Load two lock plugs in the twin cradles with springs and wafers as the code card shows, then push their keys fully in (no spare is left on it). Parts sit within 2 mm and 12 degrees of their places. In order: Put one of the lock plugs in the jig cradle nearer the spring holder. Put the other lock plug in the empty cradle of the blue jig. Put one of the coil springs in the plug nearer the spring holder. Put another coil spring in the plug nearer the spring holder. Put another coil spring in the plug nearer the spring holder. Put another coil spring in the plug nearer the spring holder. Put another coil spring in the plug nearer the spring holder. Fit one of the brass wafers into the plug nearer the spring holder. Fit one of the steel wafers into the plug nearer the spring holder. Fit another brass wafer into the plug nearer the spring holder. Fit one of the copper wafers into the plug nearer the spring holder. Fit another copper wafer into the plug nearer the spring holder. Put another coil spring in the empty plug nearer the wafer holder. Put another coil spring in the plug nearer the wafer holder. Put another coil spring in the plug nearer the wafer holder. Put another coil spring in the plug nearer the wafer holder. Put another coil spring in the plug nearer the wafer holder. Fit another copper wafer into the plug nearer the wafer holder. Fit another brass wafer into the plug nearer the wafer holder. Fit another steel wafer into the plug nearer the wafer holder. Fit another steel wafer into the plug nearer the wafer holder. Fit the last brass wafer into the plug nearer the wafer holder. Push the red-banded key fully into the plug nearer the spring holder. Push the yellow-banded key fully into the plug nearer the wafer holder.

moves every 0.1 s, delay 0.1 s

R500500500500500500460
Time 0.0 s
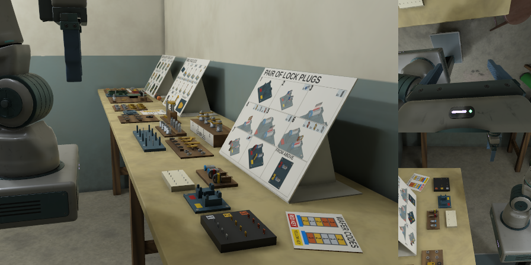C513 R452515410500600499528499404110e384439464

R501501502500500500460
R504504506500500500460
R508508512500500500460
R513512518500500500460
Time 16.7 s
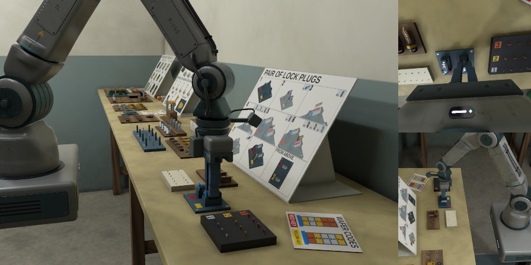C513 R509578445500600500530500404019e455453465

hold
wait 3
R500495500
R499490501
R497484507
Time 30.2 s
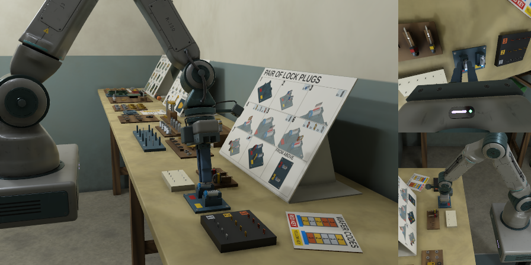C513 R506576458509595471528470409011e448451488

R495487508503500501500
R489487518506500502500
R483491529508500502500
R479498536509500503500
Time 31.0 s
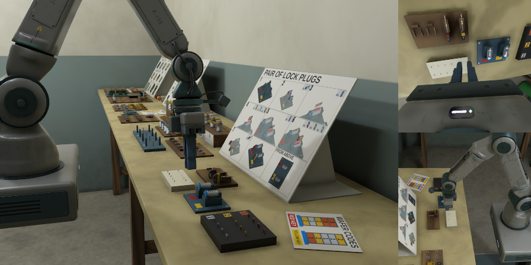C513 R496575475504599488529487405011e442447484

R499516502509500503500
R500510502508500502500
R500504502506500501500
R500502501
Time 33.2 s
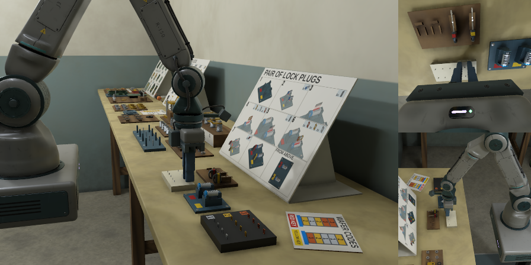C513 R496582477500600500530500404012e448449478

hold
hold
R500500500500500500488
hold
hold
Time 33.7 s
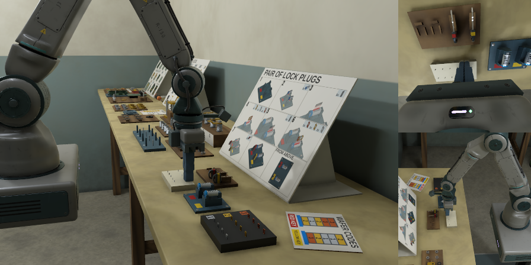C513 R496582477500600500530500404001e448449478

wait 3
R500496500
R500491499499500500500
R500484498496500499500
R502479496494500498500
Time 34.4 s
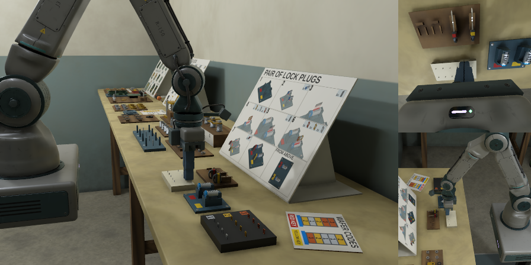C513 R496580476500600500530500404001e446448478

R509478486492500498500
R517481474491500497500
R522490467491500497500
R521498467491500497500
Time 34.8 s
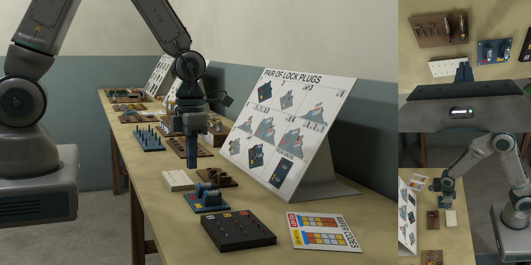C513 R499572471503599490529489405001e441446481

R517505474491500498500
R512510482491500498500
R507510489491500497500
R502509493492500497500
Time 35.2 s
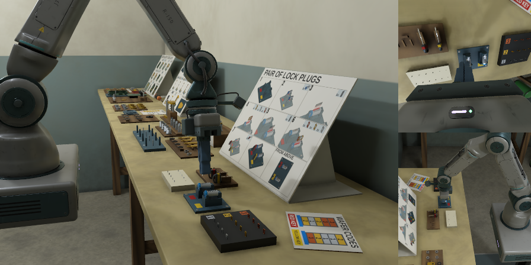C513 R506573460506597478529477407001e446449483

R500506497495500498500
R500504499
hold
R500502499
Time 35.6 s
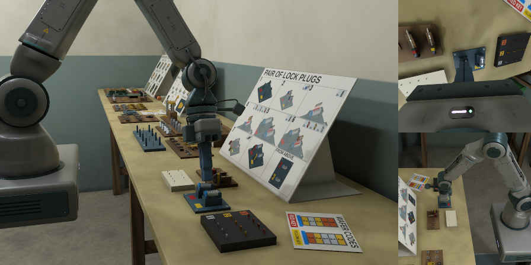C513 R507576458509595471528469409001e448451488

R499501500
hold
hold
hold
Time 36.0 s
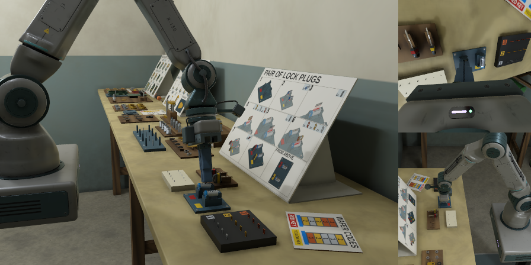C513 R506576458509595471528469409001e448451488

hold
hold
hold
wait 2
R500500499500500500511
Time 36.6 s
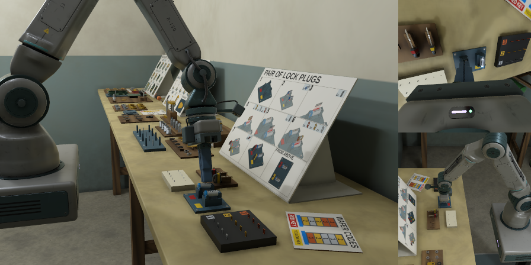C513 R506576458509595471528469409001e448451488

hold
hold
hold
hold
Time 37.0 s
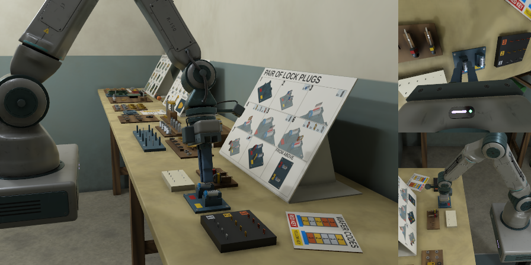C513 R506576458509595471528469409012e448451488

hold
R500495500
R499490502
R491487508503500501500
R482488516506500502500
R471492525508500503500
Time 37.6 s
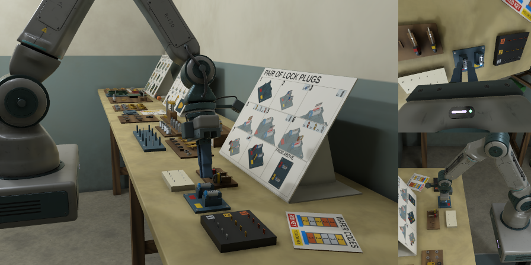C513 R504572460508596473528472408012e443447485

R465498530509500503500
R467508529509500503500
R474515523509500503500
R485520514509500503500
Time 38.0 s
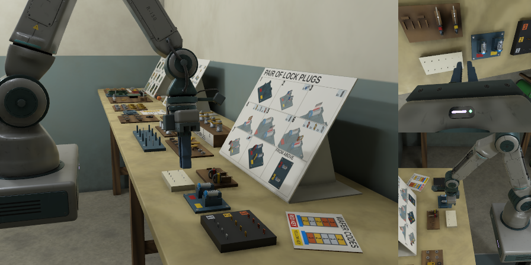C513 R493572470505598483529483406012e436444483

R494521507509500503500
R498518502509500503500
R500512502508500502500
R500505501506500501500
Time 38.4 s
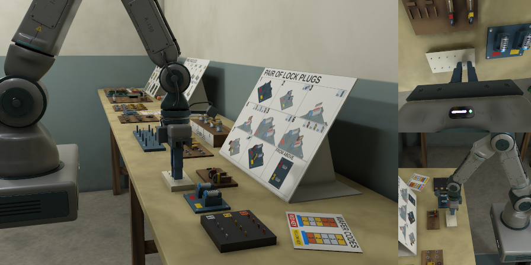C513 R489580474501600495530495405012e442446480

hold
R500500500
hold
hold
hold
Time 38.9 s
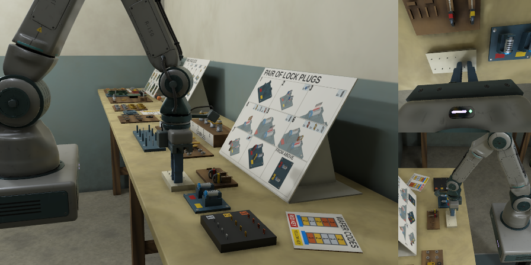C513 R489581474500600501530500405012e444447477

R500500500500500500488
hold
hold
hold
hold
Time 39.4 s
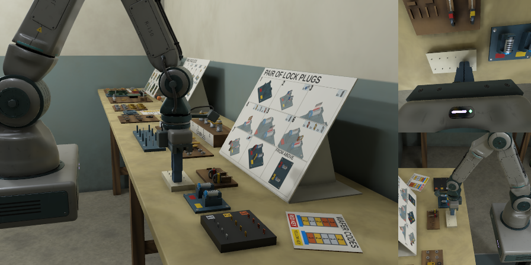C513 R489581474500600501530500405001e444447477

hold
R500496500
R500491500499500500500
R501482498496500499500
R504477495493500498500
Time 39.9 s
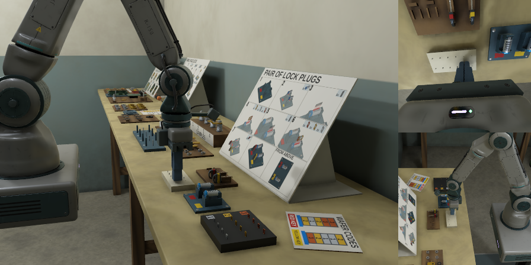C513 R489580474500600500530500405001e442446477

R516478487492500498500
R529485478492500498500
R536493473491500498500
R535499473491500497500
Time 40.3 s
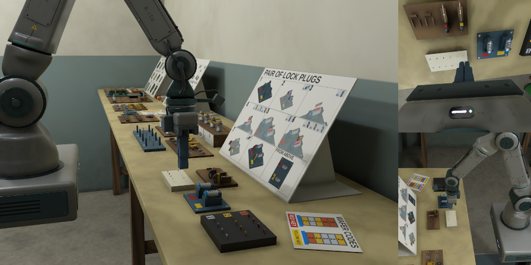C513 R495572469503599490530490405001e438445479

R527504479491500497500
R520508483491500497500
R511509490491500497500
R504509494492500497500
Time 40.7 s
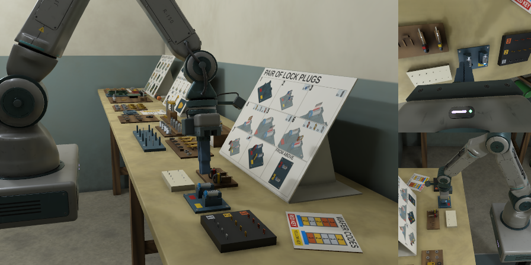C513 R506573460506597478529477407001e446449483

R500506497495500498500
R500504498
hold
R500502500
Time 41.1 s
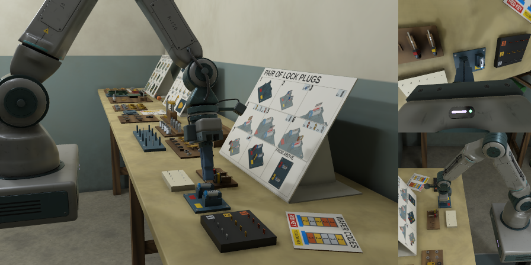C513 R507575459509595471528470409001e448451487

R499501500
hold
hold
R500500500
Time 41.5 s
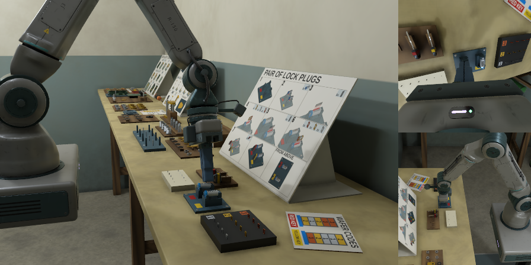C513 R507576459509595471528470409001e448451487

hold
hold
hold
hold
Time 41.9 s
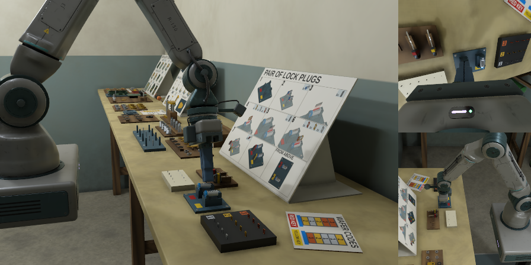C513 R507576459509595471528470409001e448451487

hold
R500500500500500500511
hold
hold
hold
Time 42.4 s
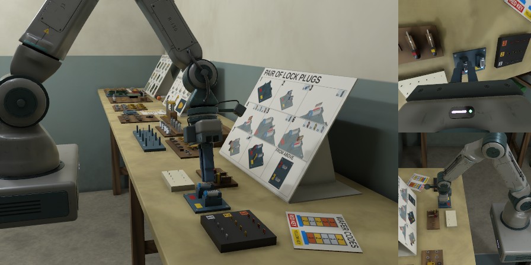C513 R507576459509595471528470409012e448451487

hold
hold
hold
hold
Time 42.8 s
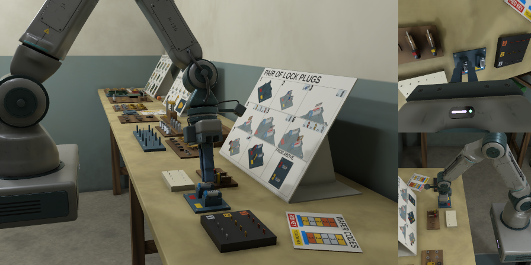C513 R507576459509595471528470409012e448451487

hold
hold
hold
hold
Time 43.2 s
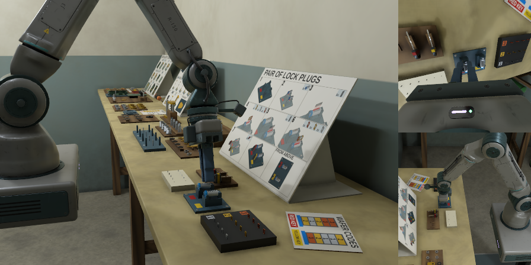C513 R507576459509595471528470409012e448451487

hold
hold
hold
hold
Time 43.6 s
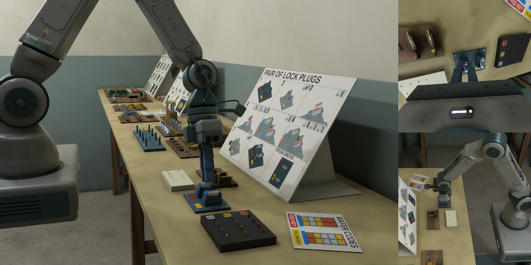C513 R507576459509595471528470409012e448451487

R500500500500500500497
hold
hold
R500500500500500500497
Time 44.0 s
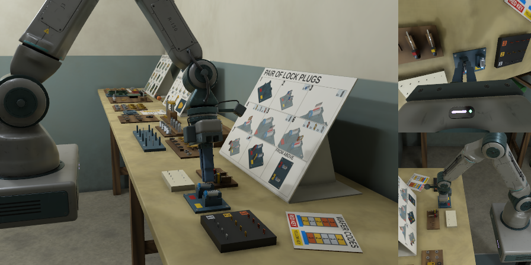C513 R507576459509595471528470409008e448451487

hold
hold
hold
hold
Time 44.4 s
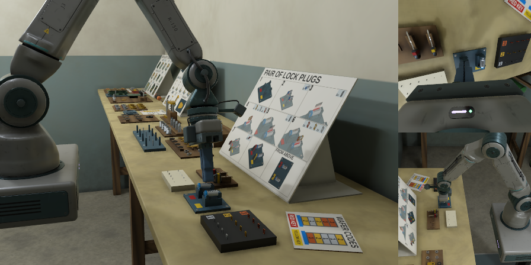C513 R507576459509595471528470409001e448451487

R500500499
hold
R500500499
hold
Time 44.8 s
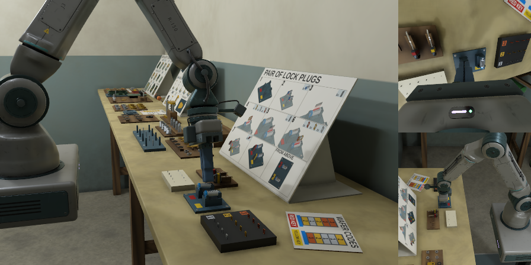C513 R507576458509595471528470409001e448451487

hold
hold
hold
R500500500500500500511
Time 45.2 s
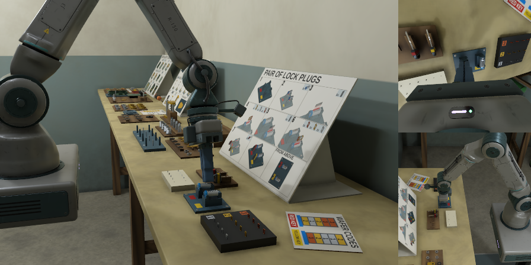C513 R507576458509595471528470409001e448451487

hold
hold
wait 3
R500496500
R500492501
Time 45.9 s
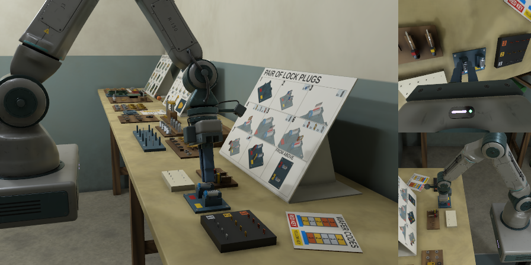C513 R507576458509595471528470409012e448451487

R496488507502500501500
R492488514505500502500
R485491525507500502500
R480496534507500502500
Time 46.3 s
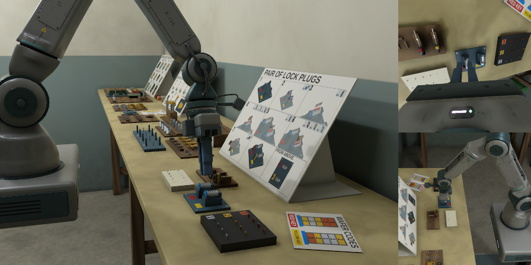C513 R506572461508596474528473408012e445448485

R477500539507500502500
R478503536507500502500
R483511527508500503500
R489518519508500503500
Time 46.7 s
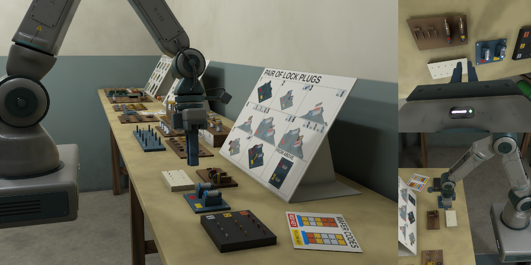C513 R497572475506598483529482406012e438445485

R495522510508500503500
R498519505507500502500
R499514502507500502500
R499508502507500502500
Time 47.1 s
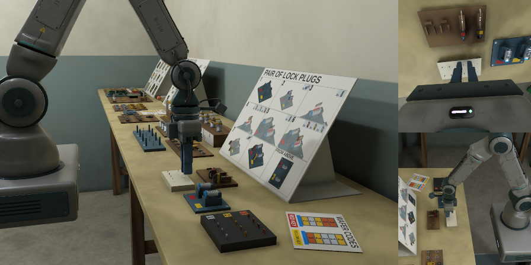C513 R494580481502600495530494405012e445448482

R500504501505500501500
R500501500
hold
hold
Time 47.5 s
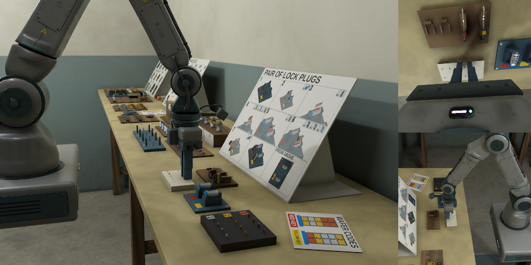C513 R494582481500600500530500404012e447449480

hold
R500500500500500500488
hold
hold
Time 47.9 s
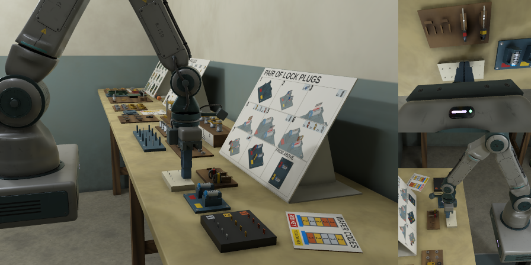C513 R494582481500600500530500404001e446449480

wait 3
R500495500
R500490499
R501481497497500499500
R504476493493500498500
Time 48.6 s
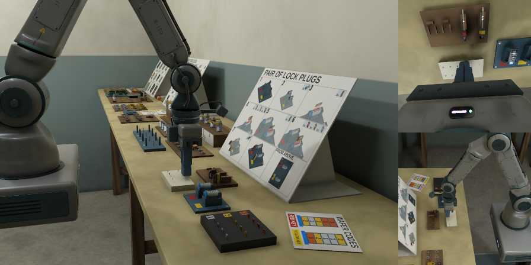C513 R494579481500600500530500404001e445448480

R513478482491500498500
R521486469491500498500
R527495460492500498500
R526499461492500497500
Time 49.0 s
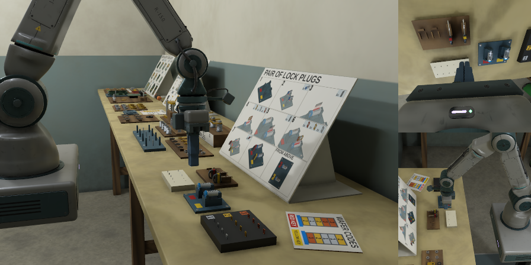C513 R500571472503599488529488405001e440446481

R521504468491500497500
R515508477491500497500
R508510486491500497500e511510519
R504509493491500497500
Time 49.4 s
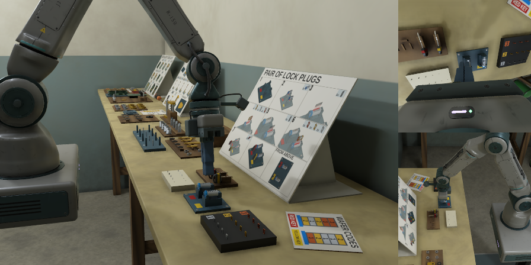C513 R508573460507597477529476407001e446449482

R500507498
R500504499
R500502498
R500501499
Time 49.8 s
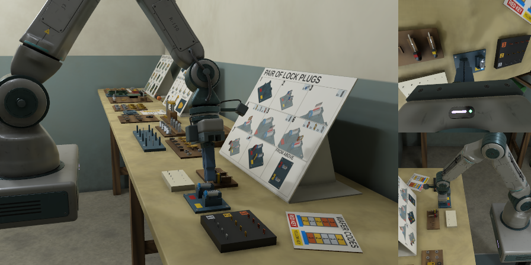C513 R508576459509595471528470409001e449451488

R499501500
hold
hold
hold
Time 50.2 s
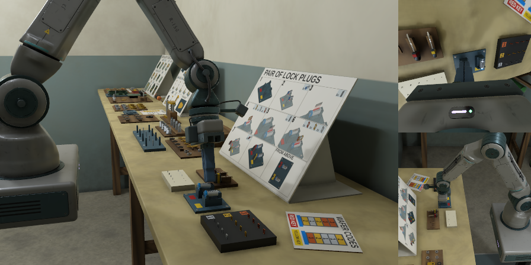C513 R508576459509595471528470409001e449452488

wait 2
R501501500
hold
R500500500
hold
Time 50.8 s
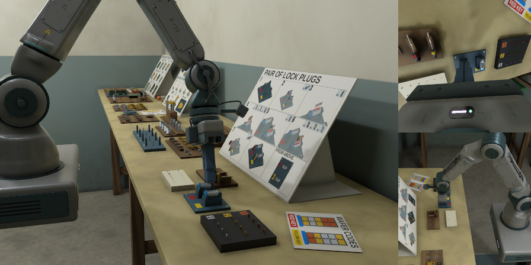C513 R508576459509595471528470409001e449452488

hold
hold
R500500500500500500511
hold
hold
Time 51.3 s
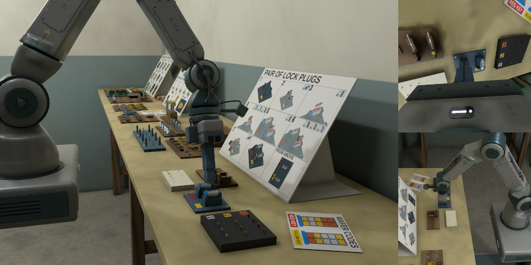C513 R508576459509595471528470409010e449452488

hold
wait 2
R500495500
R500491499500501500500
R501488494501507499500
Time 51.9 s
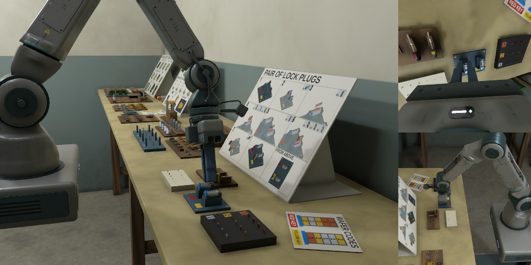C513 R508576459509595471528470409012e449451488

R503489488503515498500
R505492482504520498500
R505496479504521498500
R504499479504520498500
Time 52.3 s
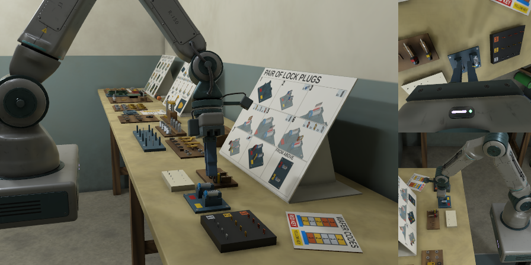C513 R509571455506596473511472405012e448450485

R505500479504520498500
R505501479504520498500
R505501478504520498500
R505500479504520498500
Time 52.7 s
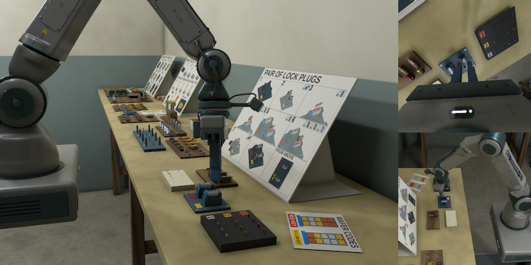C513 R511571446501597477483478404012e451452481

R505500479504520498500
R506500479504520498500
R505500479504520498500
R505500479504520498500
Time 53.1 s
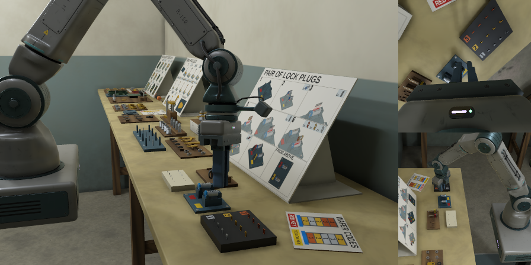C513 R513571437499599483456484412012e456454477

R505500479504521498500
R506500479504521498500
R506501479504520498500
R506501479504520498500
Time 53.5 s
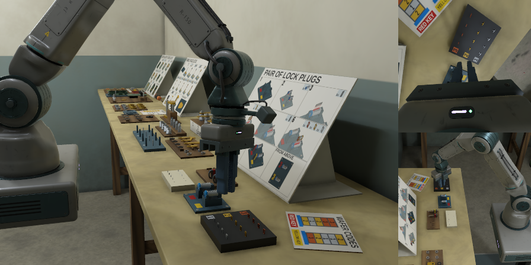C513 R515571428497599490430491430012e461457471

R505503480503520498500
R505508483503520498500
R503514488504520498500
R502516494504520498500
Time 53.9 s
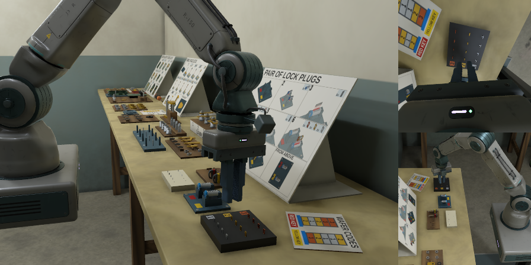C513 R517573421498600495414495449012e464460468

R501513499504519498500
R500507501502512498500
hold
R500500500
